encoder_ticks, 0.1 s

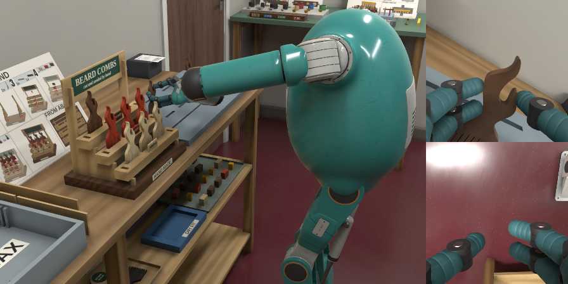R joints -3 60 -73 91 7 -31 -15, 19 -390 492, 2 -2 -100, 0 100 -2, 21, tips 0 -20 146, 12 18 146, -12 18 146. L joints 79 32 -94 94 -14 -77 -127, 625 29 958, 99 -7 -11, 0 -87 49, 28, tips 0 25 146, 12 -20 147, -12 -21 147. Torso joints 488. Base. Camera -241 1543 1586, 35 -83 -43, -92 -39 -1
2011,2726,1212,3078,2122,1692,1879,21,0,-20,146,12,18,146,-12,18,146,2945,2408,976,3114,1888,1176,605,28,0,25,146,12,-20,147,-12,-21,147,488,0,0,2048

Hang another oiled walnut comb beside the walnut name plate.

2011,2726,1212,3078,2122,1692,1879,21,0,-20,146,12,18,146,-12,18,146,2945,2408,976,3113,1888,1177,605,11,0,13,142,12,-15,145,-12,-13,144,488,0,0,2048
